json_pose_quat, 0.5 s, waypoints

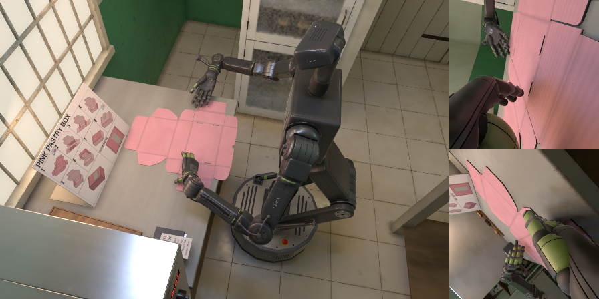R 506 -233 897, -1 86 51, 24 49 -84, 28, tips 56 104 74, 27 141 100, 4 153 102, -17 142 102, -40 123 85. L 479 181 810, 61 -23 -76, 16 97 -16, 96, tips 14 13 122, 21 -106 124, 4 -106 125, -13 -107 122, -28 -104 102. Base. Camera 196 890 2075, 8 -56 -83, -98 -21 4
{"right": {"position": [0.506, -0.233, 0.897], "rotation": [0.861, -0.493, -0.064, -0.105], "gripper": 0.028, "thumb": [0.056, 0.104, 0.074], "index": [0.027, 0.141, 0.100], "middle": [0.004, 0.153, 0.102], "ring": [-0.017, 0.142, 0.102], "little": [-0.040, 0.123, 0.085]}, "left": {"position": [0.479, 0.181, 0.810], "rotation": [0.333, 0.049, 0.936, -0.103], "gripper": 0.096, "thumb": [0.014, 0.013, 0.122], "index": [0.021, -0.106, 0.124], "middle": [0.004, -0.106, 0.125], "ring": [-0.013, -0.107, 0.122], "little": [-0.028, -0.104, 0.102]}, "base": [0.000, 0.000, 0.000]}

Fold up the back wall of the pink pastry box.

{"right": {"position": [0.507, -0.233, 0.896], "rotation": [0.862, -0.493, -0.063, -0.105], "index": [0.027, 0.144, 0.097], "middle": [0.005, 0.153, 0.103], "ring": [-0.017, 0.145, 0.097]}, "left": {"position": [0.478, 0.179, 0.805], "rotation": [0.327, 0.045, 0.938, -0.110], "thumb": [0.026, 0.008, 0.123]}, "base": [-0.032, 0.000, 0.000]}
